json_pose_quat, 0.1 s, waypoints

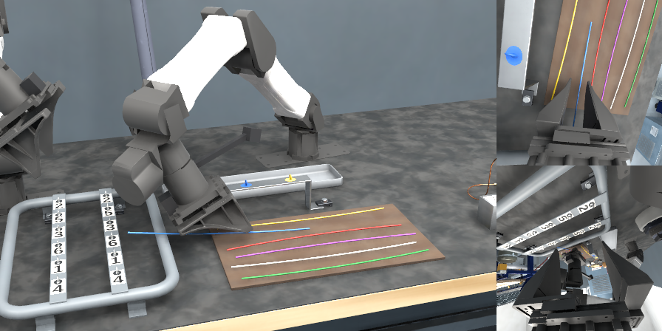R 197 -242 983, 14 56 -81, -94 34 8, 75. L 351 49 883, 14 44 -88, 99 -11 11, 27. Camera 1214 -282 1377, -86 34 -39, 37 93 -2
{"right": {"position": [0.197, -0.242, 0.983], "rotation": [0.227, -0.535, 0.788, 0.203], "gripper": 0.075}, "left": {"position": [0.351, 0.049, 0.883], "rotation": [0.117, -0.714, -0.658, -0.209], "gripper": 0.027}}

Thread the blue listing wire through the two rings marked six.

{"right": {"position": [0.196, -0.242, 0.983], "rotation": [0.227, -0.534, 0.788, 0.203]}, "left": {"position": [0.350, 0.050, 0.883], "rotation": [0.111, -0.716, -0.659, -0.203]}}
